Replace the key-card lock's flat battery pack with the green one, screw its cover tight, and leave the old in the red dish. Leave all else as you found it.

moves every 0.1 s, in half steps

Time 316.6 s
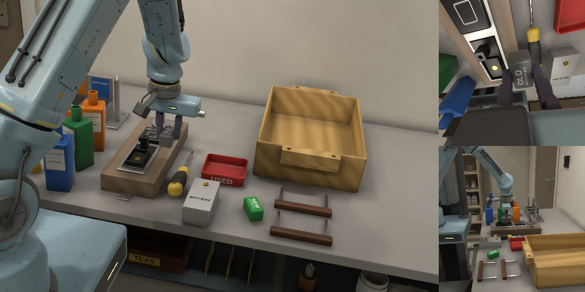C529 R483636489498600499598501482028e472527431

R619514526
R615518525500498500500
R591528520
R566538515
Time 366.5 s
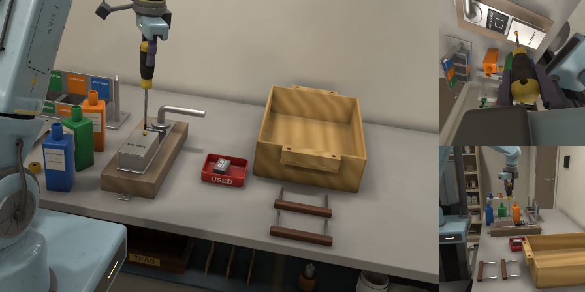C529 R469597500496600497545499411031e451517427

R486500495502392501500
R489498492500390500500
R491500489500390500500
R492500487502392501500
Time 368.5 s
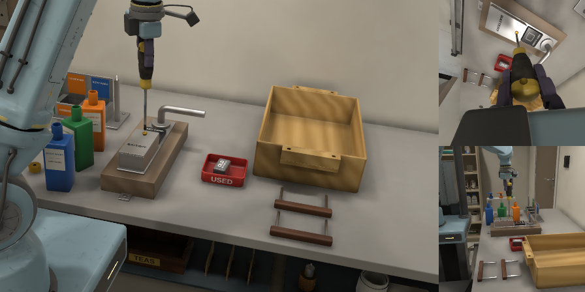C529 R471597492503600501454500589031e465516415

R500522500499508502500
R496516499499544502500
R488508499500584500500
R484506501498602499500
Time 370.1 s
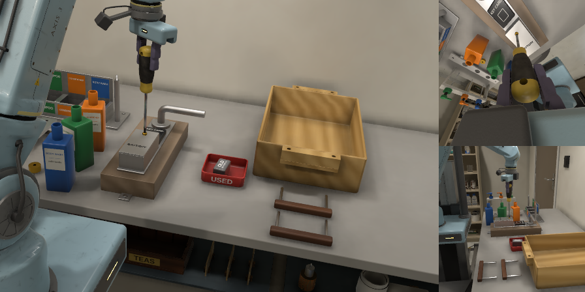C529 R468599499496600496567500425031e452517427

R514506508498610499500e481502513
R517506504500612500500
R517506500498614499500
R514506498498612499500
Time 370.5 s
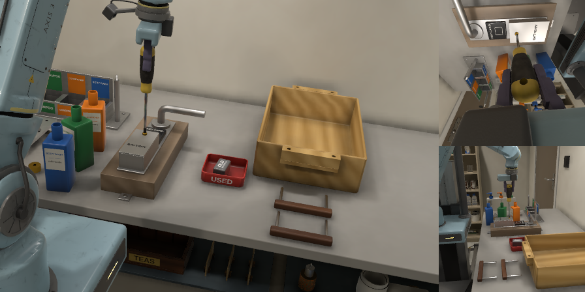C529 R471599500495600499489499401031e449517428

R515506493498612499500
R513506492497612500500
R510506490497610500500
R506506487498606499500
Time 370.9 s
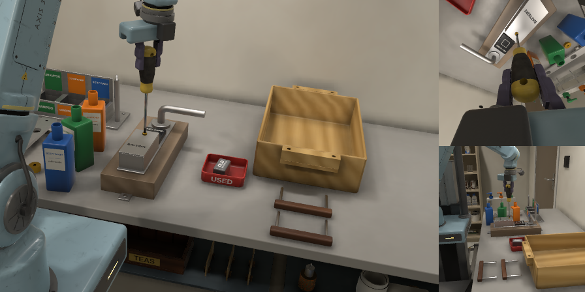C529 R474599498496600502420498441031e445516428

R504500488498584499500
R502488494497542500500
R499482502500488500500
R497488508502434501500
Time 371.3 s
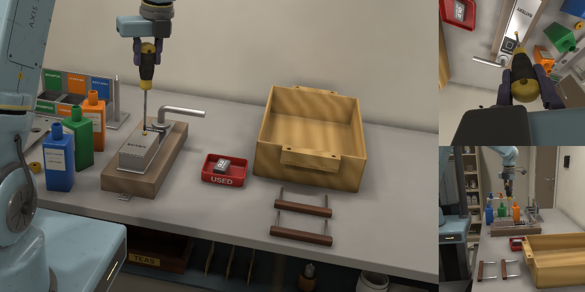C529 R474597497497600503412498452031e443515427

R495496514502404501500
R492500511500396500500
R489498509501396498500
R487498508503394500500
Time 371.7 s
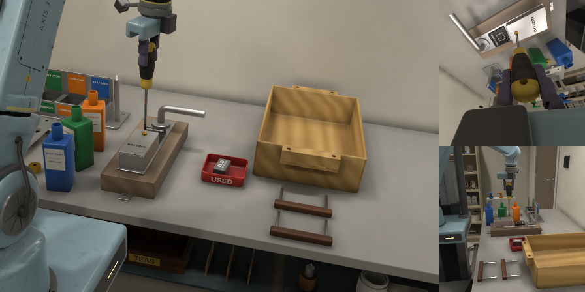C529 R472597500495600500472499404031e447516427

R487500505502392501500
R484500501500390500500
R486500500500390500500
R486500495502390501500
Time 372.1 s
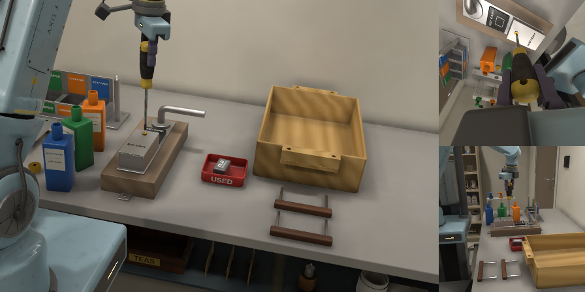C529 R469597500496600497552499415031e451517427

R489500492502390501500e506498492
R488500489502390501500
R489500487501392498500
R495500487501390498500
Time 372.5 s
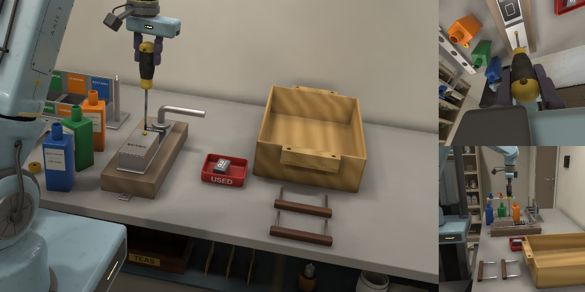C529 R466597497499600495598500481031e453516425

R496498485502390501500
R500500486502390501500
R505500486502394501500
R505500486500396500500
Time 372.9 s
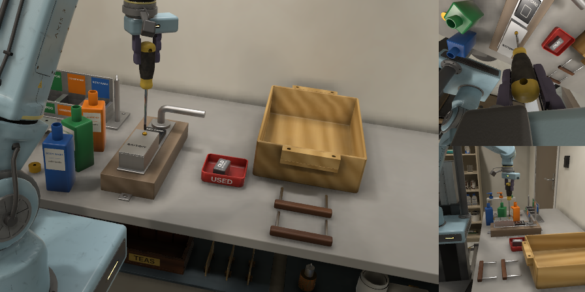C529 R467597494501600496580501559031e456515421

R508500489500394500500
R509498491502396501500
R512500494502396501500
R513500495502396501500
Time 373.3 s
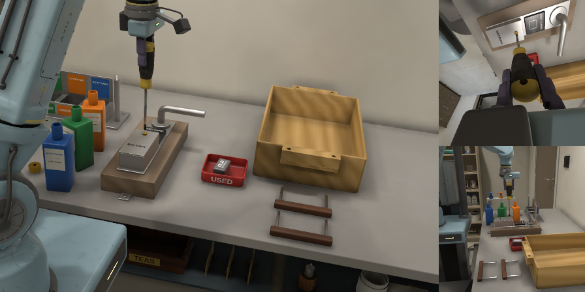C529 R469597493502600499514501599031e460515417

R514500498502396501500
R513500499500400500500
R510500500500432500500
R504500501500470500500
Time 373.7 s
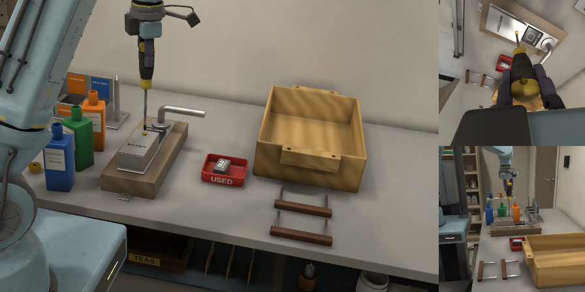C529 R471597492502600501455500589031e465516415

hold
hold
R498512499
R497522500502508501500
